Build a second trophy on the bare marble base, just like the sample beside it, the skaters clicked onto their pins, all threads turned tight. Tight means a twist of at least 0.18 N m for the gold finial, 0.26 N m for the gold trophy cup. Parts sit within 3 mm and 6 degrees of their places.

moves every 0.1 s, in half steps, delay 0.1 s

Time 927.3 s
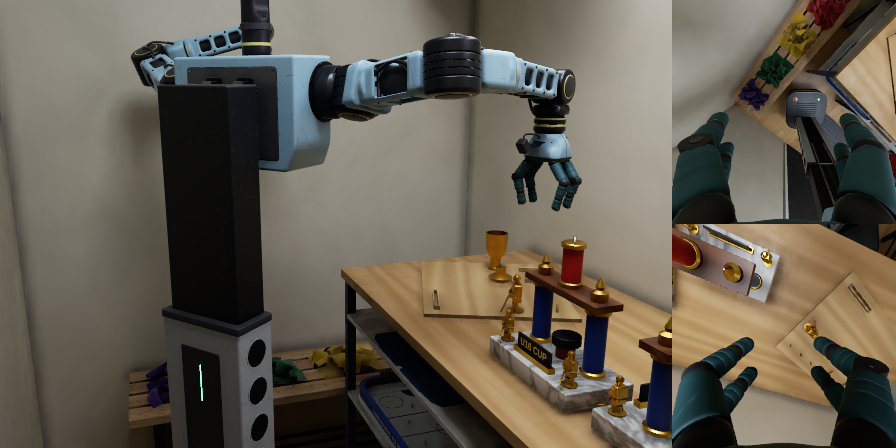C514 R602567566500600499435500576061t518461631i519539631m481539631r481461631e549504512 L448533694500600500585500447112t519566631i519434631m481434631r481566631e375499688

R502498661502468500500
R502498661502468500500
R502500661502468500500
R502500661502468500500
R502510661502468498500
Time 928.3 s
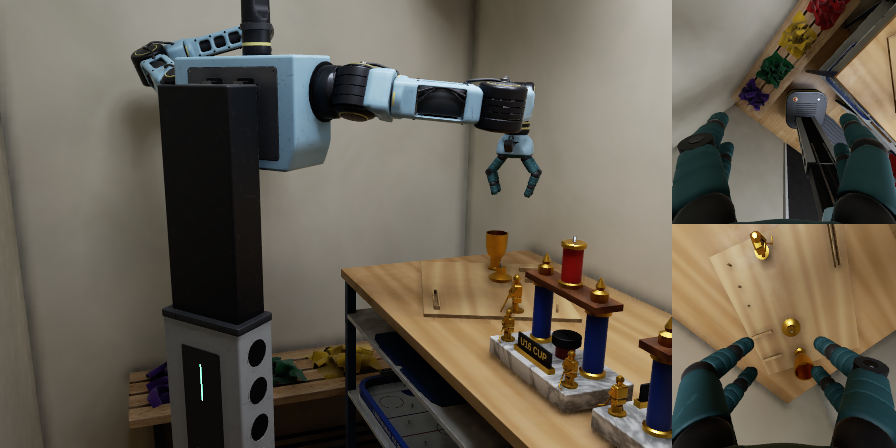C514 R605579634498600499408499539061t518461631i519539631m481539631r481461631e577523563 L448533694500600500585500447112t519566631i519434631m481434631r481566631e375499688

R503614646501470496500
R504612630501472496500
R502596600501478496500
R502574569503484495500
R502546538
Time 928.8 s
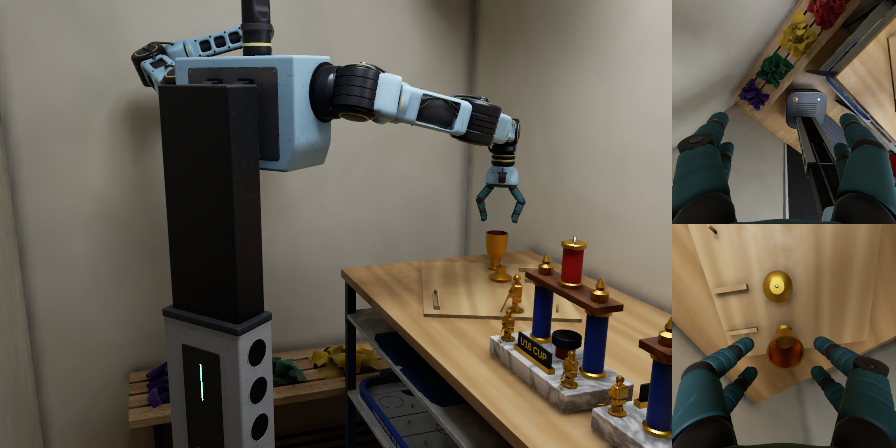C514 R605600660499600499402499522061t518461631i519539631m481539631r481461631e570532593 L448533695500600500585500447112t519566631i519434631m481434631r481566631e375499688

hold
R502508502
hold
R502500498500500500500
hold
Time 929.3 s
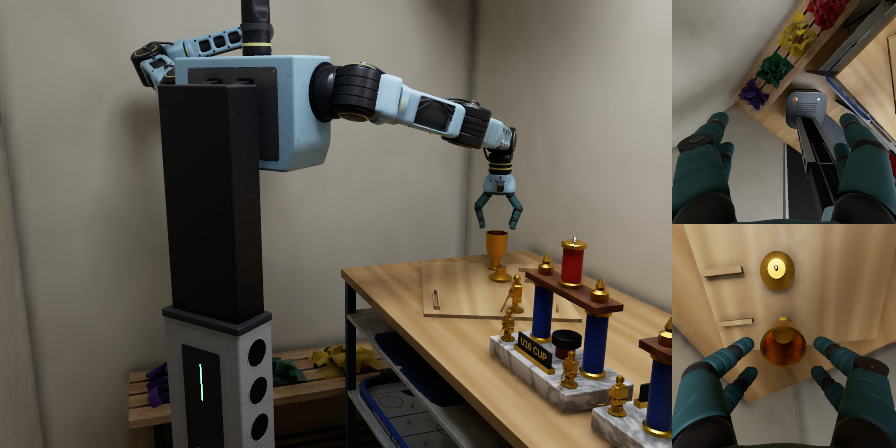C514 R606603662500600500402500520061t518461631i519539631m481539631r481461631e568533596 L448533694500600500585500447112t519566631i519434631m481434631r481566631e375499688

hold
R497498496
hold
hold
hold
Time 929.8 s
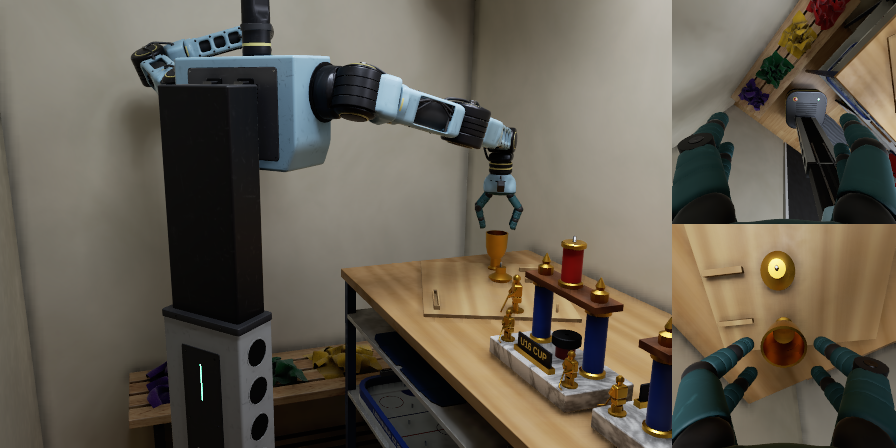C514 R606603662500600500402500520061t518461631i519539631m481539631r481461631e568533596 L448533694500600500585500447112t519566631i519434631m481434631r481566631e375499688

hold
hold
hold
R500498498
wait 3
R497508495
R497516495
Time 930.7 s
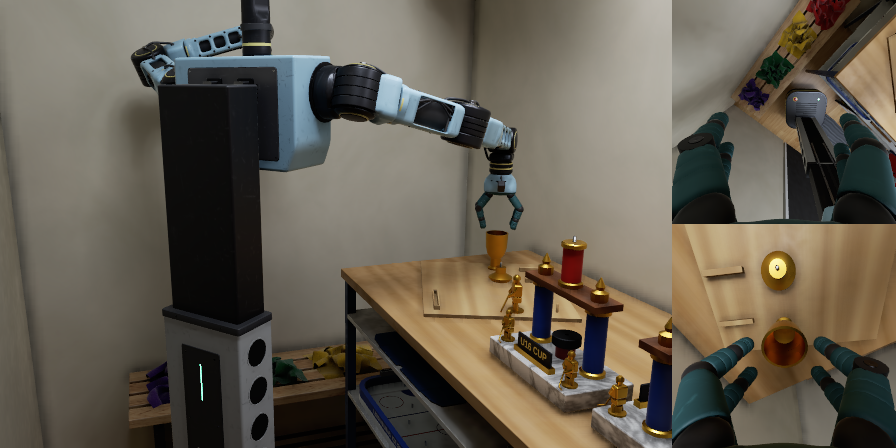C514 R606603662500600500402500520061t518461631i519539631m481539631r481461631e568533597 L448533694500600500585500447112t519566631i519434631m481434631r481566631e375499688

R497530495
R497538496
R497538496
R497532496
R497518496
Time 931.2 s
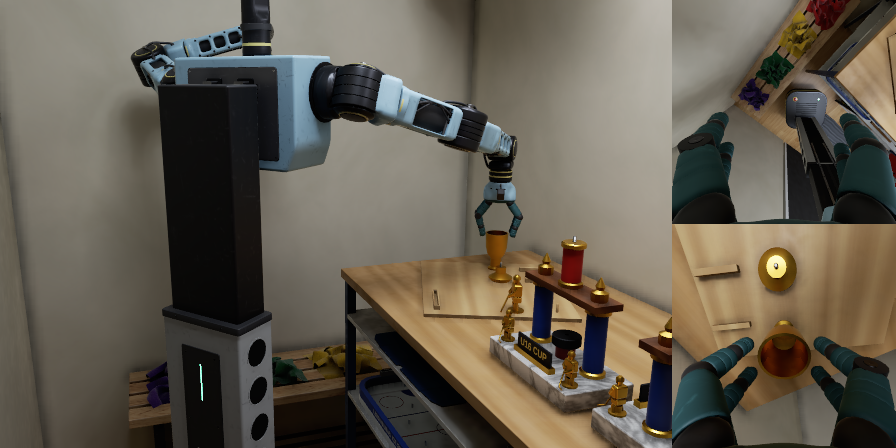C514 R606610662500600500402500520061t518461631i519539631m481539631r481461631e566536599 L448533694500600500585500447112t519566631i519434631m481434631r481566631e375499688

hold
R499500496502500498500
Rt500506500i500494500m500494500r500506500
Rt500502500i500498500m500498500r500503500
Rt500506499i500491499m500491499r500509499
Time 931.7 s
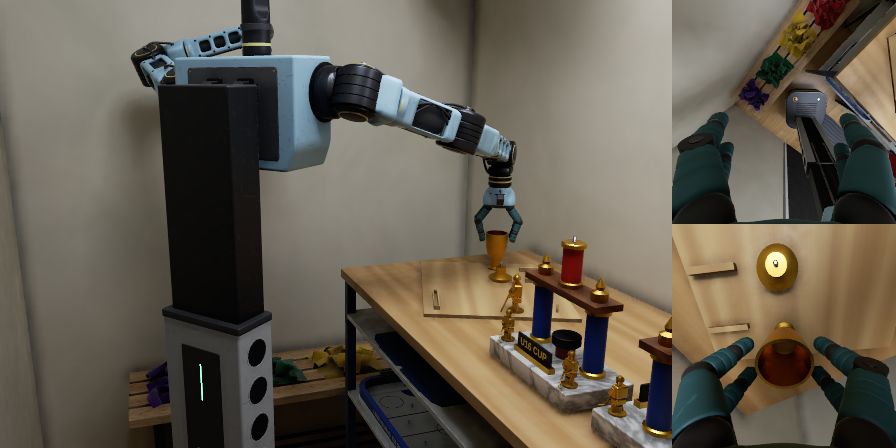C514 R606612661501600500402501520057t518464631i519537631m481537631r481463631e566536598 L448533694500600500585500447112t519566631i519434631m481434631r481566631e375499688

Rt500505500i500495500m500495500r500505500
Ri500495500m500495500r500505500
Rt500504501i500495501m500495501r500504501
Rt500501500i500497500m500497500r500503500
Rt500506499i500490498m500490498r500510498
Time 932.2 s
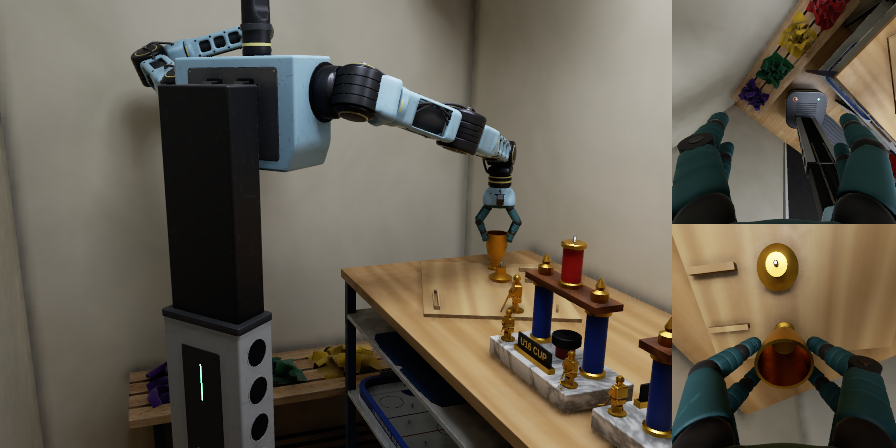C514 R606612661501600500402501520046t518469631i519531631m481531631r481469631e566536598 L448533694500600500585500447112t519566631i519434631m481434631r481566631e375499688

Rt500511498i500483496m500483496r500518496
Rt500513497i500481495m500480495r500520495
R498498498t500511497m500482495
Ri500481495
Rm500482495
hold
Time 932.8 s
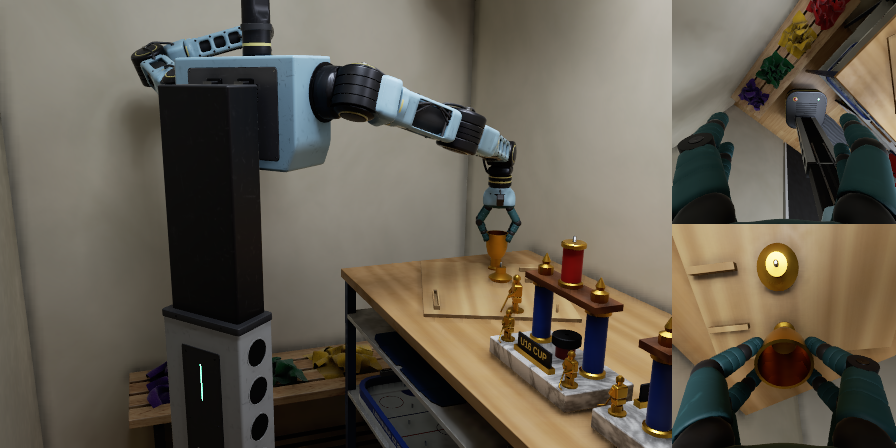C514 R606612662501600500402501520041t519472630i519529631m481528631r481471631e566536598 L448533694500600500585500447112t519566631i519434631m481434631r481566631e375499688

hold
R497484496
R497464496
R497434496500498500500
R498408492500496500500
R497400474500486500500
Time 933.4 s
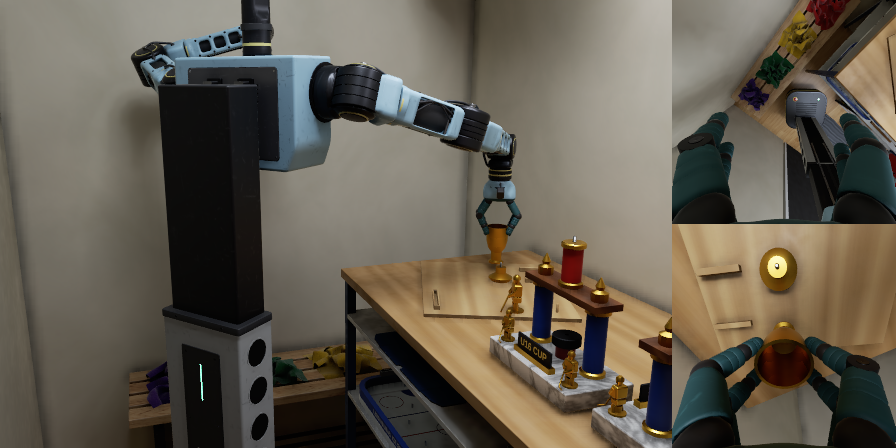C514 R606604661501600500402501519041t519472630i519529631m481528631r481471631e569533595 L448533695500600500585500447112t519566631i519434631m481434631r481566631e375499688

R496406450500472500500
R495420417500452502500
R495430387500434502500
R494438360498416502500
R493442344498406500500
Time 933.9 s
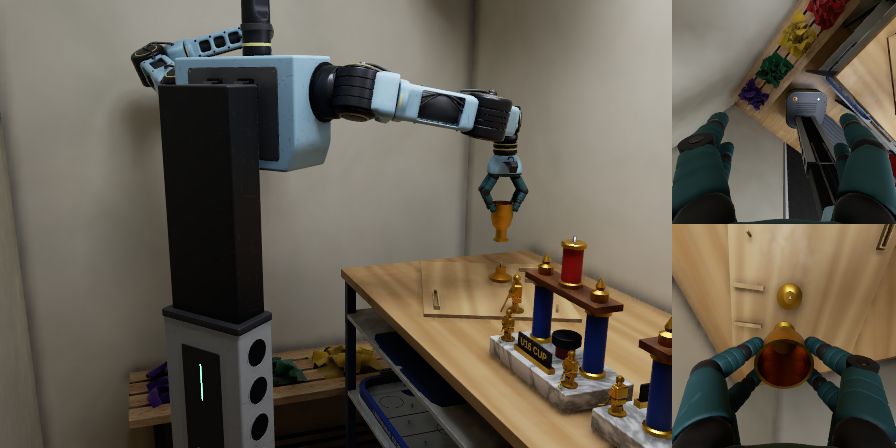C514 R605587645501600501401501485041t519472630i519529631m481528631r481471631e576526573 L448533694500600500585500447112t519566631i519434631m481434631r481566631e375499688

R493442334498400500500
R492442332498398500500
R492442332498396502500
R490442333498396502500
R492442332498396502500
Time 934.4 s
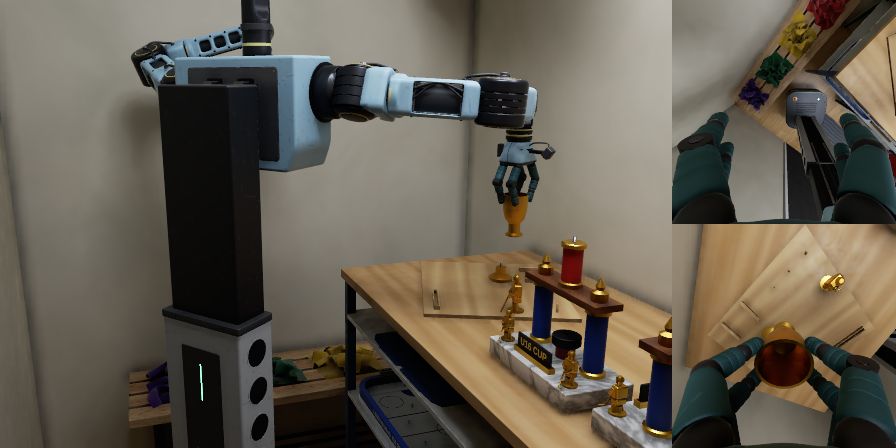C514 R604575611501600501436501424041t519472630i519529631m481528631r481471631e572516541 L448533694500600500585500447112t519566631i519434631m481434631r481566631e375499688

R492440332498396500500
R492440332498396500500
R490440333498396500500e410460398
R490442333498398502500e406468411
R490442333498398502500e404480422
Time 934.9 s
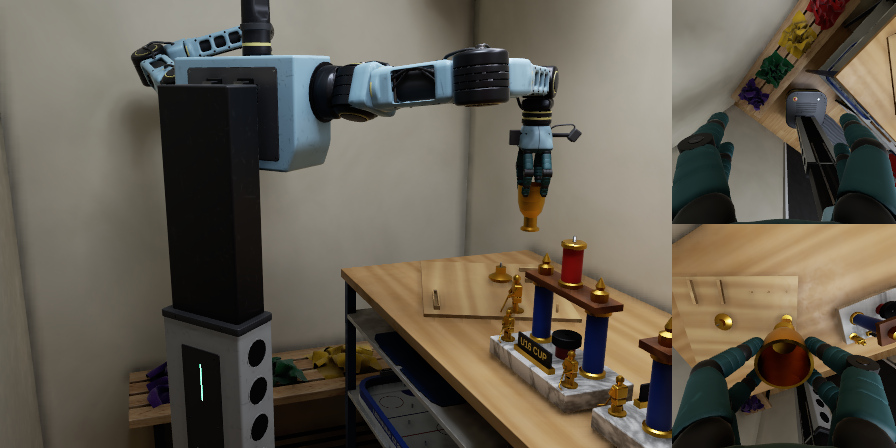C514 R603563577500600501504501400041t519472630i519529631m481528631r481471631e555506517 L448533694500600500585500447112t519566631i519434631m481434631r481566631e375499688

R492442332498398502500e407488433
R492442332498396500500
R492442332498396500500
R490442333498396500500
R492444332498398500500
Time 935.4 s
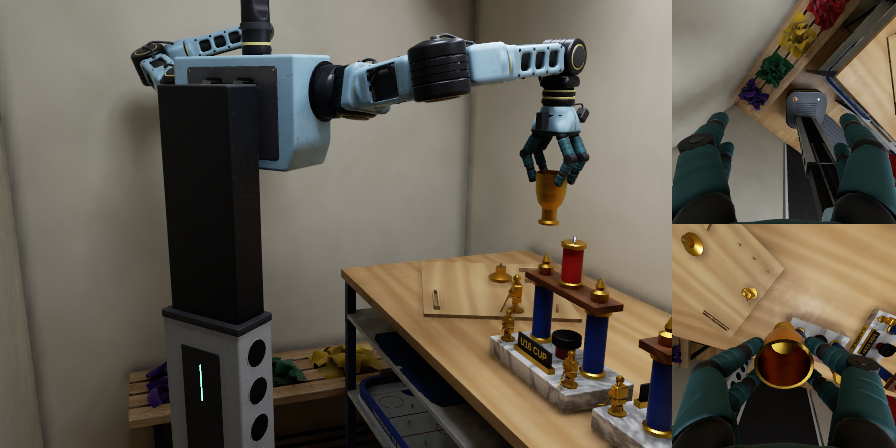C514 R601551543499600500570501428041t519472630i519529631m481528631r481471631e536504505 L448533694500600500585500447112t519566631i519434631m481434631r481566631e375499688

R491448336498400500500e447502480
R492464353498410500500e460506486
R493480375498422500500e469508490
R495500407498442500500
R495514436498460500500
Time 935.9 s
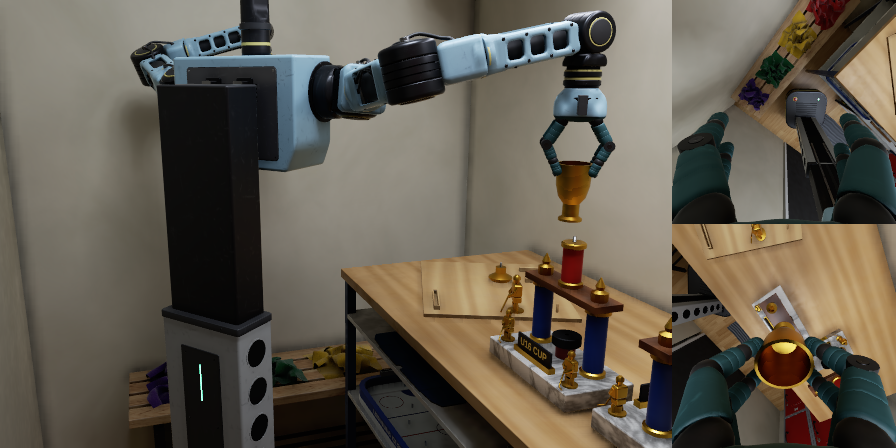C514 R600545515499600500598501481041t519472630i519529631m481528631r481471631e527505502 L448533694500600500585500447112t519566631i519434631m481434631r481566631e375499688

R497516464
hold
R497502495498498500500
hold
hold
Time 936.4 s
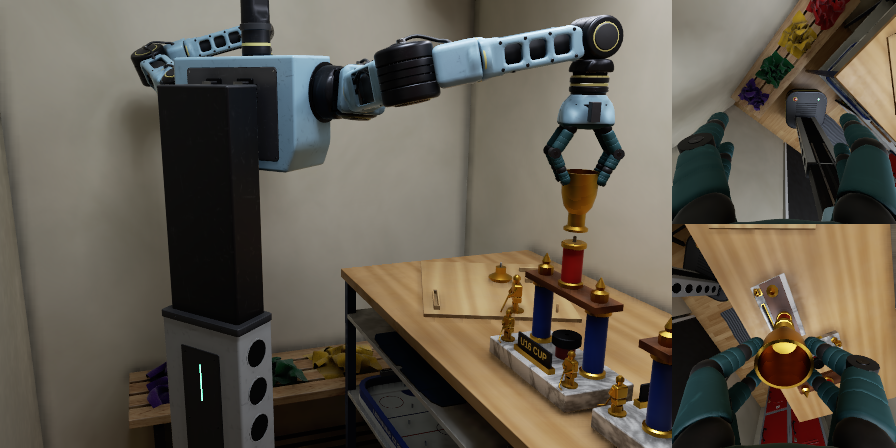C514 R600547510499600499600501491041t519472630i519529631m481528631r481471631e526505502 L448533694500600500585500447112t519566631i519434631m481434631r481566631e375499688

hold
hold
hold
R496498501
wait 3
R498504500
R498510500500500498500
R498516500
R498518500
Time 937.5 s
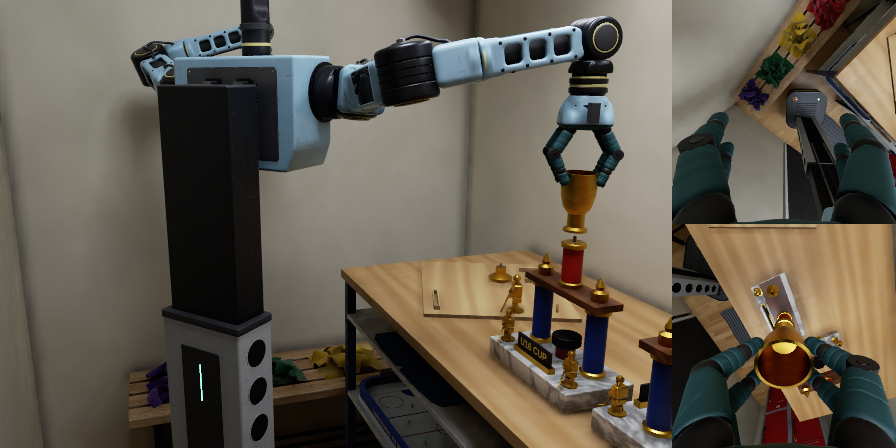C514 R600548510499600499600501490041t519472630i519529631m481528631r481471631e525506501 L448533694500600500585500447112t519566631i519434631m481434631r481566631e375499688

R498518500
R498516500
hold
hold
Rt500509498m501482495r501519494
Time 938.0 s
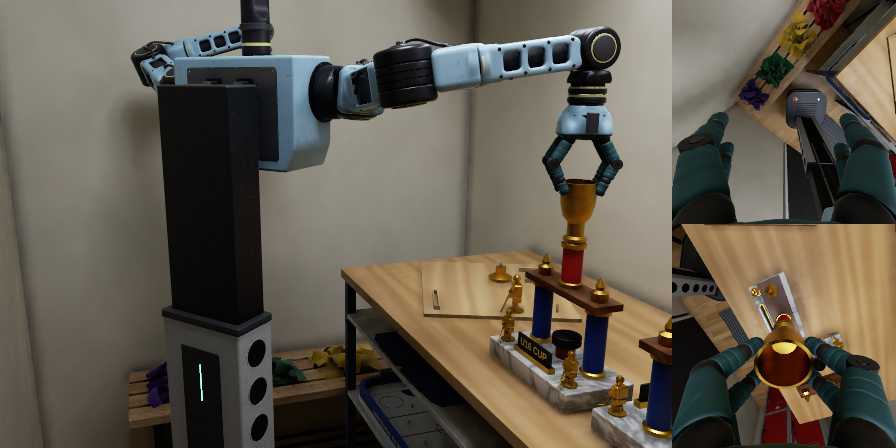C514 R600551511500600499600500490041t519472630i519529631m481528631r481471631e525506501 L448533694500600500585500447112t519566631i519434631m481434631r481566631e375499688

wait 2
R498500498502524500500t500508499i501483496m501484496r501517496
R498500498502552500500t500507499i501485496m501485496r501516496
R498500500500592500500t499506499i501486496m501486496r501515496e500500500
R498500500500620500500i501487497m501487497r501514497
R498500500500640500500i501487497m501488497r501514497
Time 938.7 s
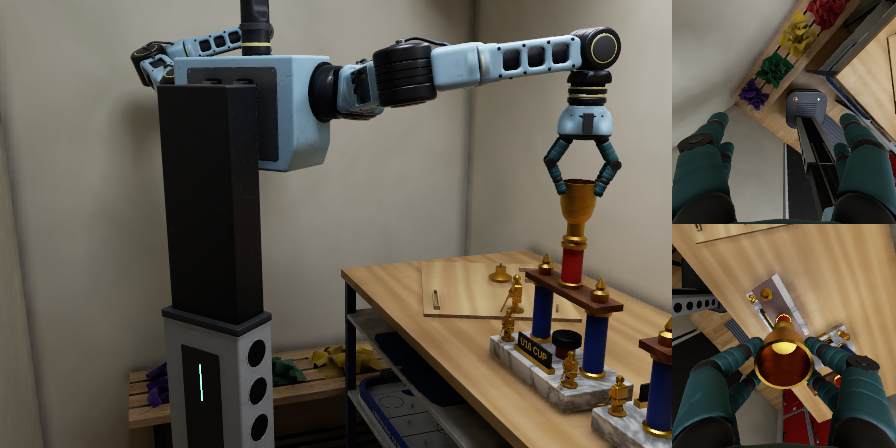C514 R600551511500600499594500467041t519472630i519529631m481528631r481471631e525506501 L448533694500600500585500447112t519566631i519434631m481434631r481566631e375499688

R498500500500648500500t500506499i501487497m501488497r501513497e502492502
R498500500500652500500i501488497m501488497r501513497
R498500500500652500500i501488497m501488497r501513497
R498500500500652500500t500505499i501488497m501488497r501513497e496490501
R498500500500652500500i501488497m501488497r501513497
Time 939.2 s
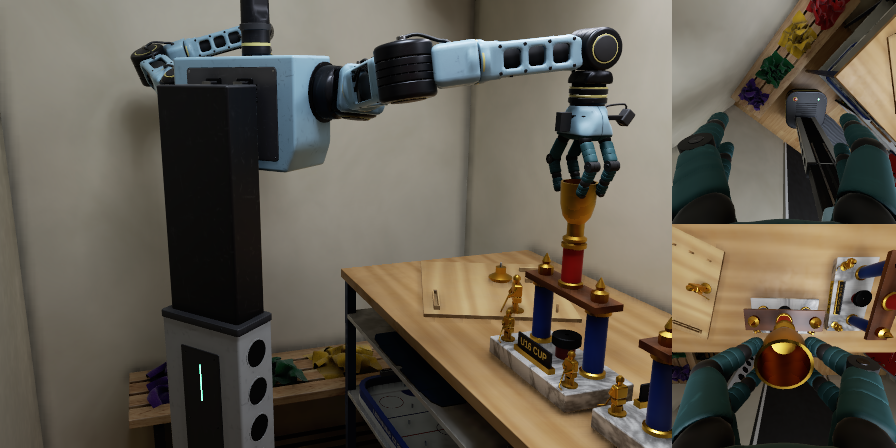C514 R600551511499600500509500400041t519471630i519529631m481529631r481471631e525503502 L448533694500600500585500447112t519566631i519434631m481434631r481566631e375499688

R500500500500652500500i501488497m501488497r501512497e498494500
R500500500500652500500
R500500500500652500500
R500502500500652500500e496482503
R500502500500652500500
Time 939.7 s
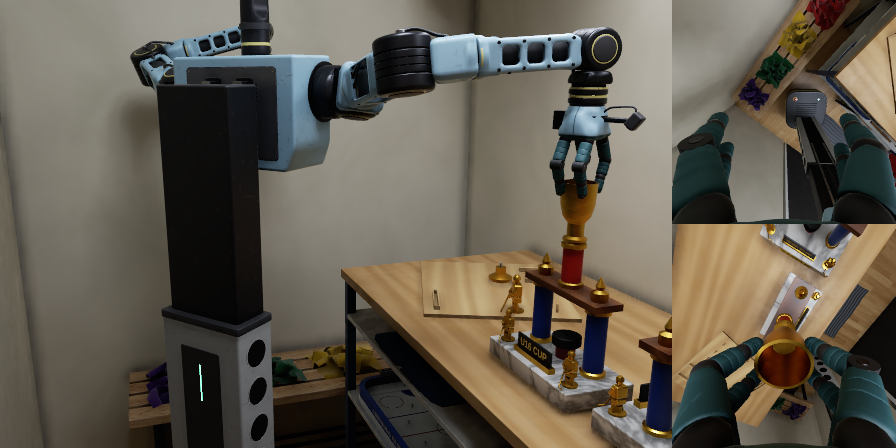C514 R600551510500600501422500437041t519471630i519529630m481529631r481471631e525502502 L448533694500600500585500447112t519566631i519434631m481434631r481566631e375499688

R500500500500652500500e496486503
R500500500500652500500
R500500500500652500500
R500500500500652500500e499480504
R500502500500652500500
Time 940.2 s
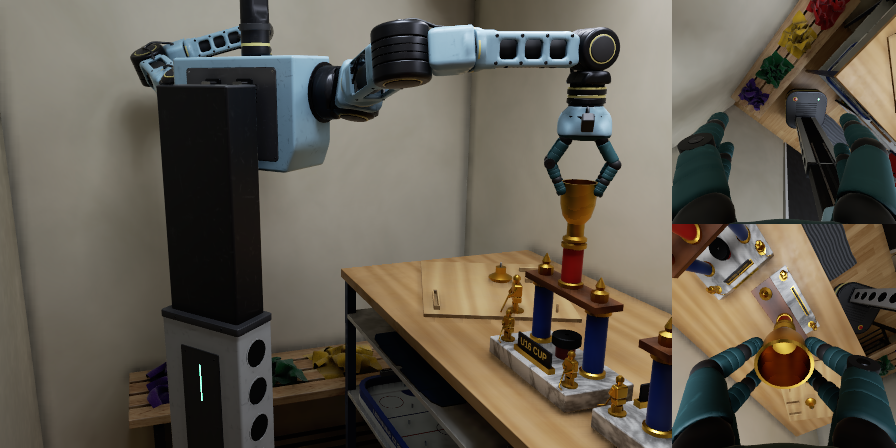C514 R600551510501600501408501540042t519471630i519529630m481529631r481471630e524498503 L448533694500600500585500447112t519566631i519434631m481434631r481566631e375499688

R500502498502652500500
R500500498502652500500e502476508
R500500498502652500500i501488498m501489498
R500500498500652500500e502476510
R500502498500652500500
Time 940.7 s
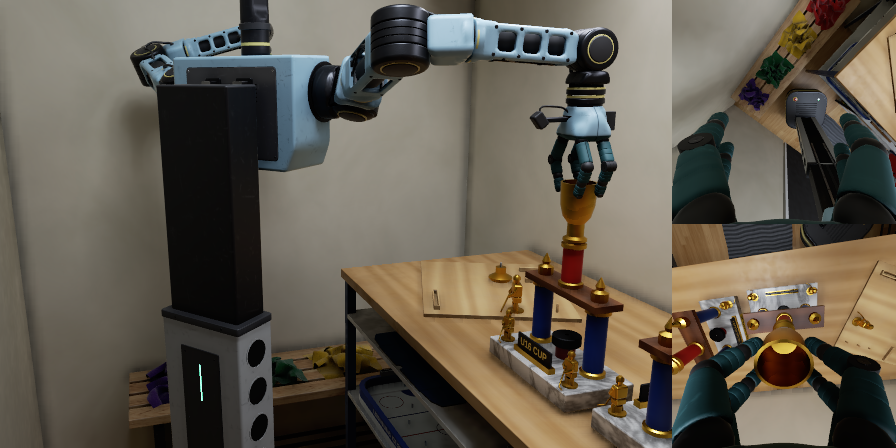C514 R600552511501600500503500600042t519471630i519529630m481529631r481471630e523491504 L448533694500600500585500447112t519566631i519434631m481434631r481566631e375499688

R500502498500648500500
R500502498502628500500e504476509
R500502498502600500500t500504499i501491498m501492498r501510498
R500502498502562500500t500501500i500497500m500497500r500503500
Rt500499500i500501500m500501500r500499500
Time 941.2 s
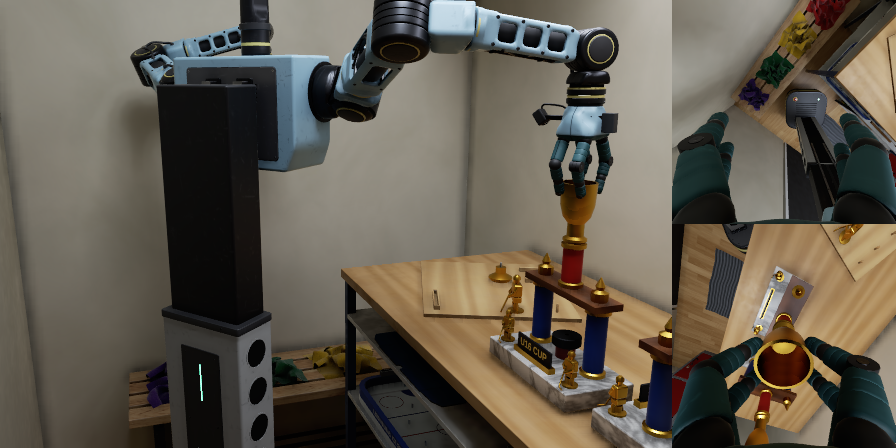C514 R600552511501600499582500558042t519471630i519529630m481529631r481471630e524487506 L448533694500600500585500447112t519566631i519434631m481434631r481566631e375499688

R500502498500510500500t500497500i500503500m500503500r500497500
Rt500495500i500505500m500505500r500495500
Rt500493500i500507500m500508500r500493500
Rm500506500r500495500
hold
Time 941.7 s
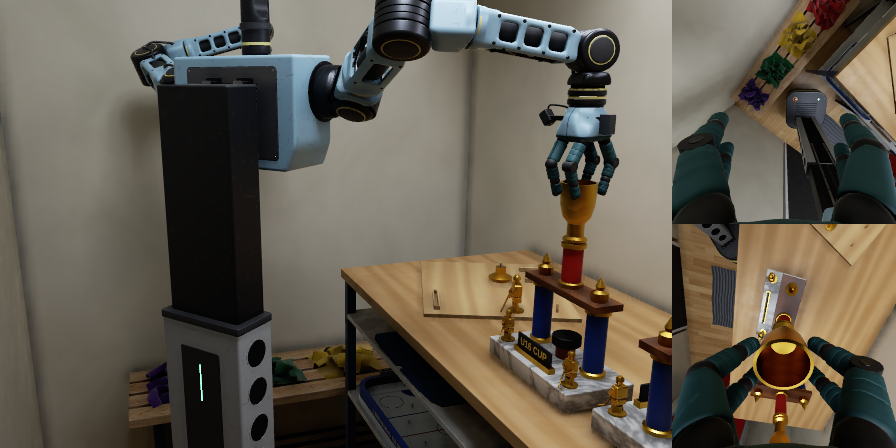C514 R600552510500600499586500551053t519465630i519534631m481535631r481465631e524486507 L448533694500600500585500447112t519566631i519434631m481434631r481566631e375499688

R496498501500496500500
R496498501500476500500
R496498501500450500500
R498498498500410500500e496522491
R498498498500380500500
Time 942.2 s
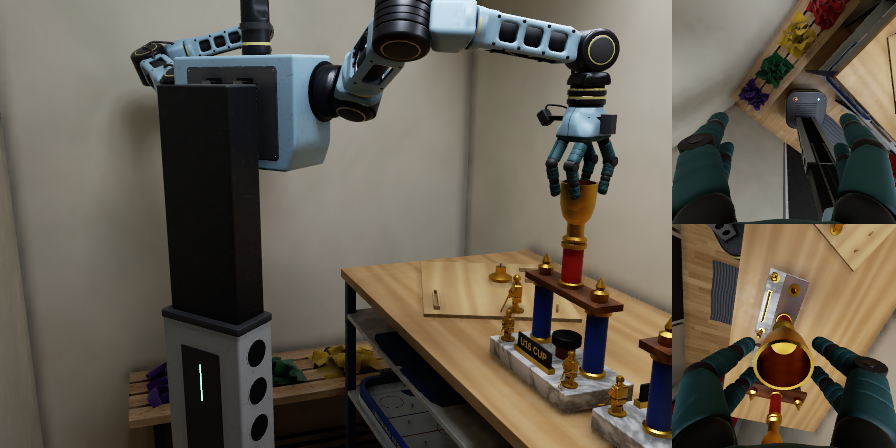C514 R600552510500600499576500564058t519463630i519537631m481537631r481464631e524487506 L448533694500600500585500447112t519566631i519434631m481434631r481566631e375499688

R498498498500360500500
R498498500500352500500e498530488
R498498500500348500500
R498498500500348500500e502532489
R498498498500348500500
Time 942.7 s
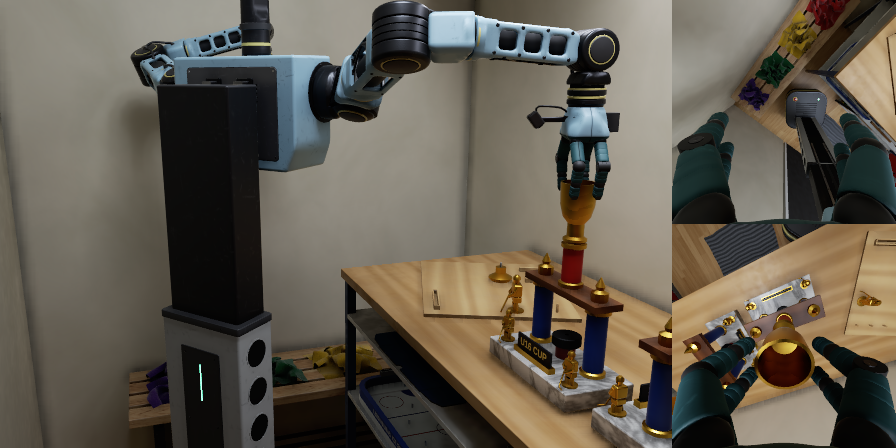C514 R600552510501600500487500599058t519463630i519537631m481537631r481464631e524494504 L448533694500600500585500447112t519566631i519434631m481434631r481566631e375499688

R498500498500348500500
R498500498500348500500e501524494
R498500500500348500500
R498498500500348498500
R498498500500348498500e503522495
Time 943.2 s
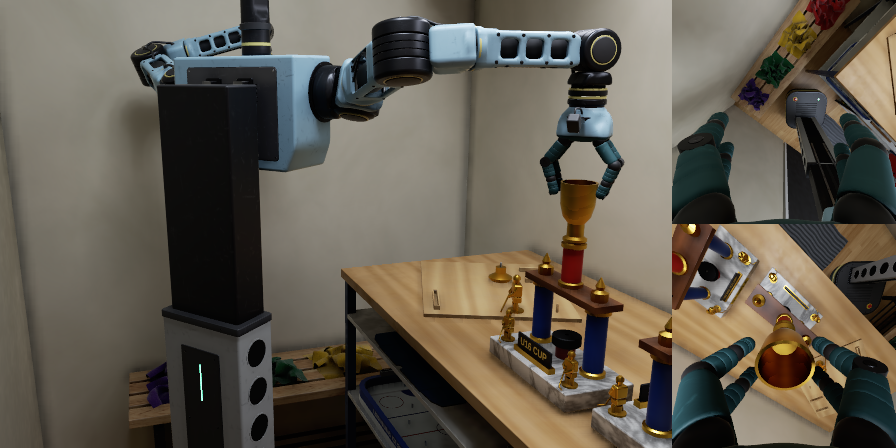C514 R600552510500600501406500534058t519463630i519537631m481537631r481463631e524498502 L448533694500600500585500447112t519566631i519434631m481434631r481566631e375499688

R498498500500348498500
R498498500498348500500
R498498500498348500500e504520497
R498498498498350500500
R498498498500350500500
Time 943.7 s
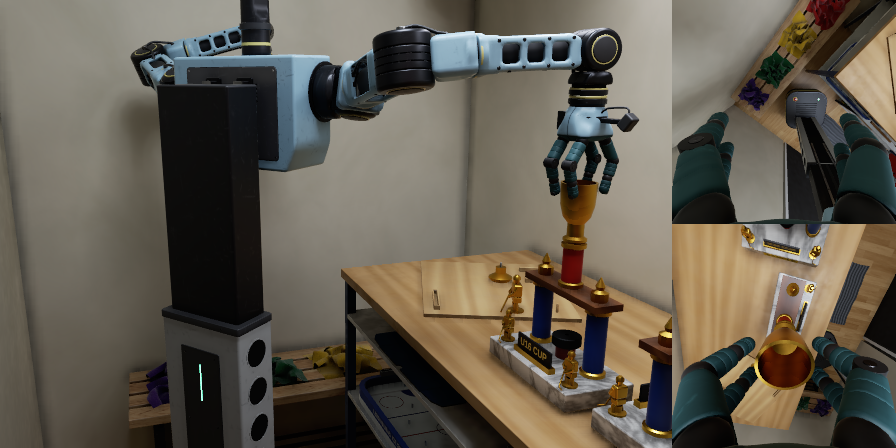C514 R600552510500600500426500432058t519463630i519537631m481537631r481463631e525502502 L448533694500600500585500447112t519566631i519434631m481434631r481566631e375499688

R498500498500348500500
R498500500502348500500e500514498
R496500501502348500500
R496498501500348500500
R498498498500348498500e500514498
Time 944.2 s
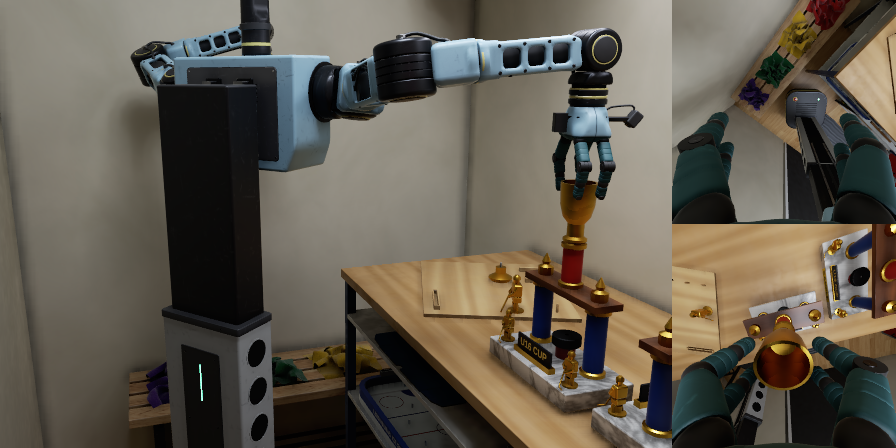C514 R600552510500600500525500403058t519463630i519537631m481537631r481463631e525505501 L448533694500600500585500447112t519566631i519434631m481434631r481566631e375499688

R498498498500348498500
R498498500500352500500
R498498500500372500500e504512499
R498498500500400500500
R498500500500440500500
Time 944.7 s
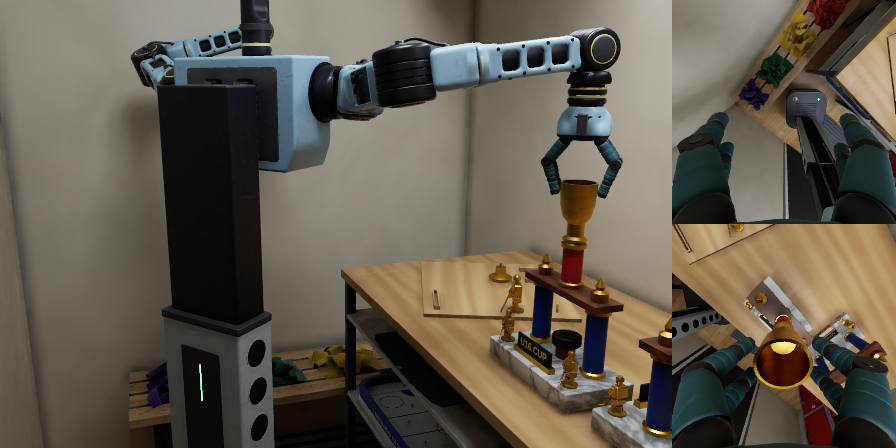C514 R600552510500600500596500472058t519463630i519537631m481537631r481463631e525507501 L448533694500600500585500447112t519566631i519434631m481434631r481566631e375499688

R498500498500470500500
hold
hold
hold
hold
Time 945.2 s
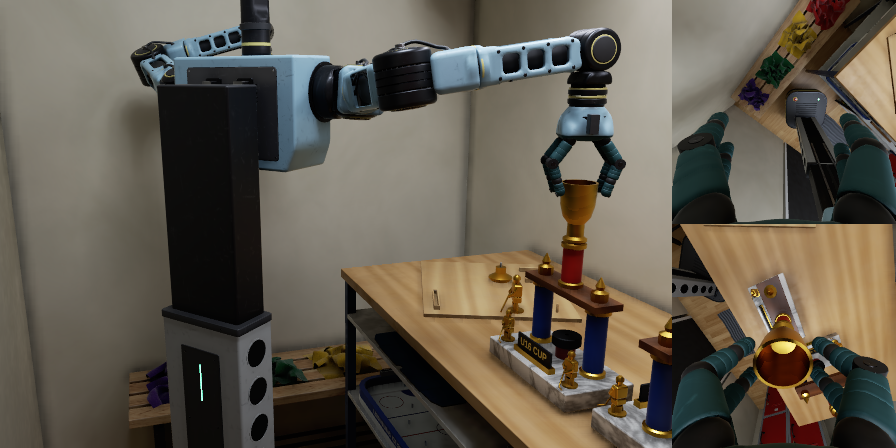C514 R600552510500600500600500491058t519463630i519537631m481537631r481463631e525507501 L448533694500600500585500447112t519566631i519434631m481434631r481566631e375499688

R496498501
R496498501500502500500t500506500i500495500m500495500r500505500
Rt500510500
R496498501t500505500m500495500
Rt500504500i500495500m500495500r500505500
Rt500499500i500495500m500495500r500505500
Rm500495500
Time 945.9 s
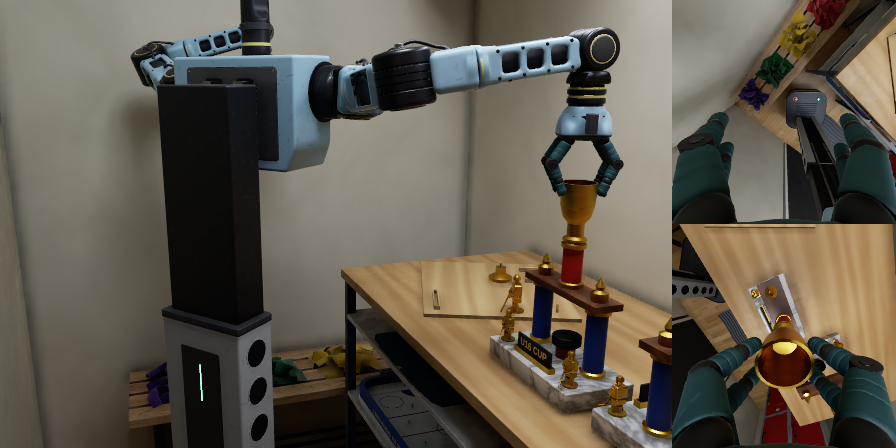C514 R600551511500600500599500490045t519470631i519531631m481531631r481470631e525507501 L448533694500600500585500447112t519566631i519434631m481434631r481566631e375499688

Rt500501500i500498500m500498500r500501500
Rt500505500i500494499m500493499r500506499
Rt500509499i500489498m500488498r500511498
Ri500487497m500487497r500513497
R498498500500504500500
R498498500500524500500
R498498500500550500500
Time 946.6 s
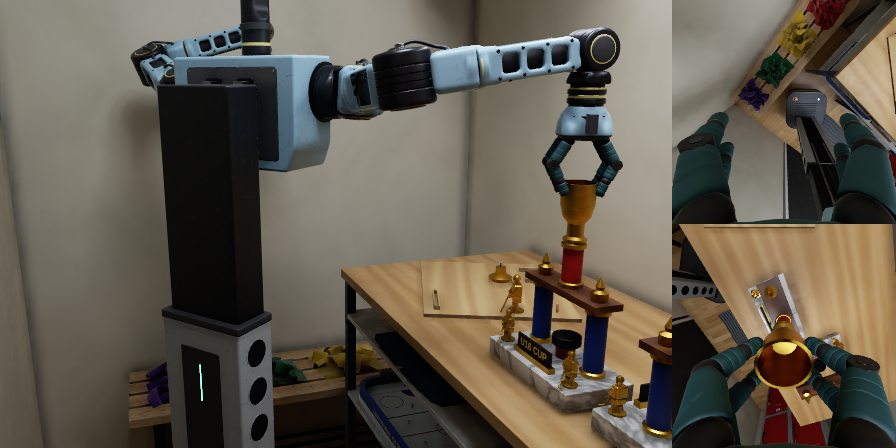C514 R600552511500600500599500487041t519472631i519529631m481529631r481472631e525507501 L448533694500600500585500447112t519566631i519434631m481434631r481566631e375499688

R498498500500588500500
R498498500500620500500e498494500
R498498500500642500500
R498498500500650500500e498496500
R498498498500652500500
